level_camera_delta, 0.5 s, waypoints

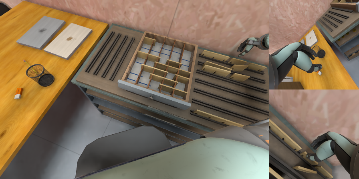R 586 463 467, -1 100 0, 34 0 94, 24, tips 13 21 104, 18 58 106, 3 58 105. L -470 359 159, 0 100 0, -17 0 -99, 25, tips 13 -20 104, 18 -58 105, 3 -58 105. Base. Camera 588, 3 89 45, 100 -3 0

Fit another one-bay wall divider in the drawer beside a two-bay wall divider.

R519531504500500499501t500500500i500500500m500500500 L500500500500500500501t500500500i500500500m500500500 B500500500
